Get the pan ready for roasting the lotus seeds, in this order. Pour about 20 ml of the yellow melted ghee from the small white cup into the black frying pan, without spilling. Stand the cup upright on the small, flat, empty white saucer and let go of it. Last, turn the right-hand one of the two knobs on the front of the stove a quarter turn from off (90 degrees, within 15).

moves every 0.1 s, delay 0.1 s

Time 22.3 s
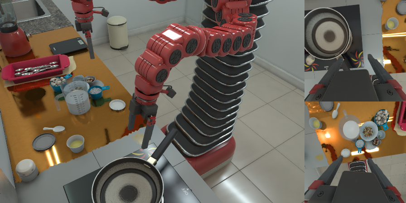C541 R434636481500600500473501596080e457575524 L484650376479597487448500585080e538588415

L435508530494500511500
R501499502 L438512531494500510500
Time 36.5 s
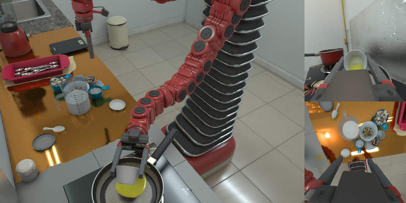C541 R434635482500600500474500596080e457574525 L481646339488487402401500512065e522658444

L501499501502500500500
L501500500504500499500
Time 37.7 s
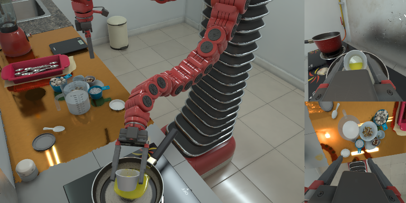C541 R433635482500600500474500596080e457574525 L482651336489531406401500511065e518643440

L502498512525500496500e497449479
L504496515525500496500
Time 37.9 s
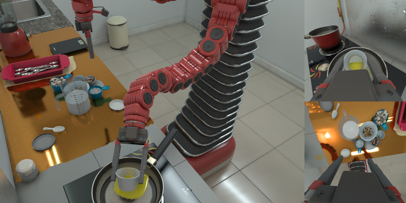C541 R434635482500600500473500596080e457574525 L481652337489544411401500512065e517637437

L504493518524500497500
L504493519523500497500
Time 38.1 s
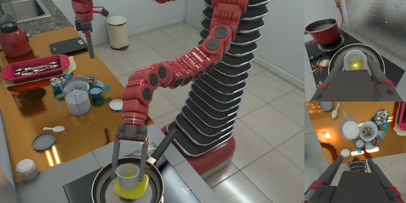C541 R434635482500600500474500596080e457574525 L482651339490556418401500512065e517629434

L504493519521500497500
L504492519519500497500
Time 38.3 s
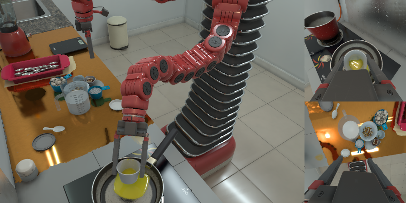C541 R433635482500600500474500596080e457574525 L482651342491566425401500512065e517622431

L504492517516500498500
L504493514513500498500
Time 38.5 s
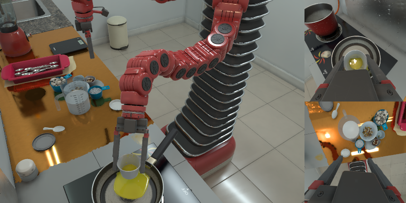C541 R434635482500600500473500596080e457574525 L482649346492575435401500512065e518612426

L504495511510500498500
L503495507506500499500
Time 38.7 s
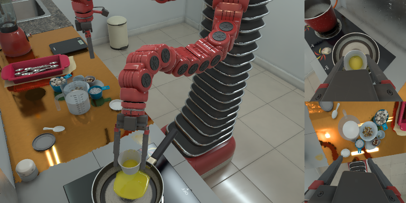C541 R434635482500600500473500596080e457574525 L483649348493579439401500512065e518610425

L502497505504500500500
hold
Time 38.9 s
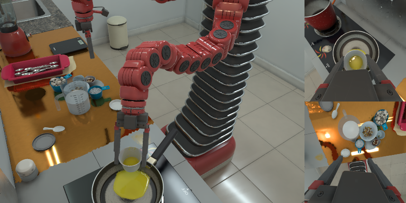C541 R434635482500600500474500596080e457574525 L483648349493582443401500512065e519607424

hold
hold
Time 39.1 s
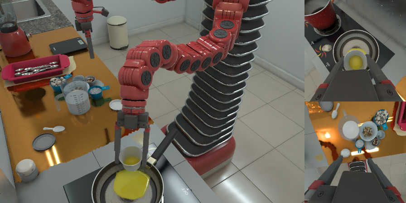C541 R434635482500600500474500596080e457574525 L483648349493583444401500512065e519607423

hold
hold
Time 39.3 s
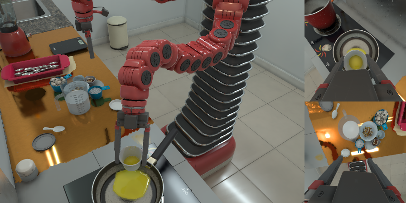C541 R434635482500600500474500596080e457574525 L483648349493583444401500512065e519606423

hold
L499499506
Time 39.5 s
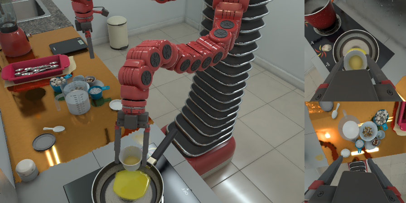C541 R434635482500600500474500596080e457574525 L483648349493583444401500512065e519606423

L497499511
L494499520
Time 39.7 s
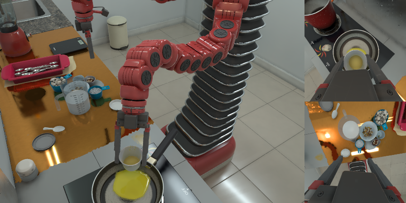C541 R434635482500600500474500596080e457574525 L483648349493583444401500512065e519606423

L492499528500501499500
L489500538
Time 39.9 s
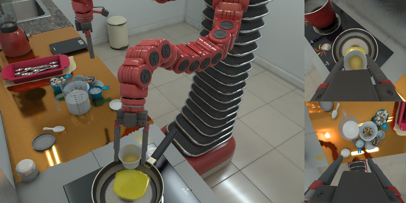C541 R434635482500600500474500596080e457574525 L482648352493583444401500512065e518608425

L486502548500502499500e484513538
L483502557500502500500
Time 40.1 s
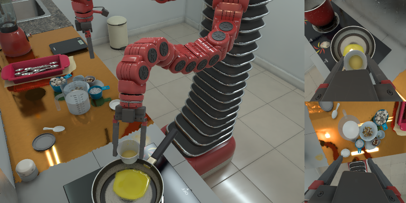C541 R434635482500600500474500596080e457574525 L481648357493583444401500513065e516610430

L482504565500502500500
L481505569500503500500
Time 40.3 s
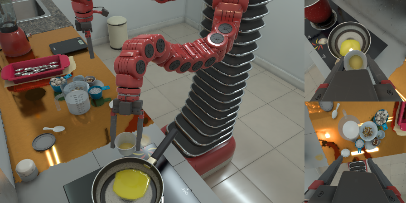C541 R434635482500600500473500596080e457574525 L478649365492583445401500514065e513612437

L481508571
L482511571500503499500e477518568
